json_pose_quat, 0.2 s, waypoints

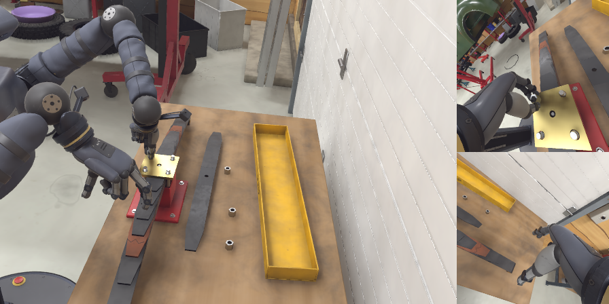R 491 -290 320, 0 0 -100, 100 0 0, 96, tips 15 -12 123, 23 106 124, 6 106 125, -10 40 66, -21 39 60. L 452 143 146, 0 0 -100, 30 -95 0, 10, tips 15 -35 124, 24 -62 125, 5 -59 125, -10 -43 56, -22 -42 51. Base. Camera 731 -984 892, -4 85 -53, 99 10 8
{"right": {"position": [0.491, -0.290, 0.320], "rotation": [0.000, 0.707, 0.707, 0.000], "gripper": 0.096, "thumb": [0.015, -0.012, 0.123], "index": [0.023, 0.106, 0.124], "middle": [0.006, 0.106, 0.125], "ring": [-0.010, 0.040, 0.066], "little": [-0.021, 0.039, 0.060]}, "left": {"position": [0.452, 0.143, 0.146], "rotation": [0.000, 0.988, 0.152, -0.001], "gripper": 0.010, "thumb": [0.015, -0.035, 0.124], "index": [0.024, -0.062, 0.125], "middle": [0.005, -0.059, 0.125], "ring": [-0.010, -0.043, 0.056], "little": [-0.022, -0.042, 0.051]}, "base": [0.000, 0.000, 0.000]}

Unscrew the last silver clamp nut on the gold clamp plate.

{"right": {"position": [0.492, -0.289, 0.320], "ring": [-0.010, 0.040, 0.067]}, "left": {"position": [0.453, 0.144, 0.145], "rotation": [0.000, 0.964, 0.267, -0.001], "gripper": 0.000, "thumb": [0.019, -0.054, 0.117], "index": [0.022, -0.052, 0.122], "middle": [0.005, -0.052, 0.122], "ring": [-0.010, -0.042, 0.056], "little": [-0.021, -0.042, 0.051]}}
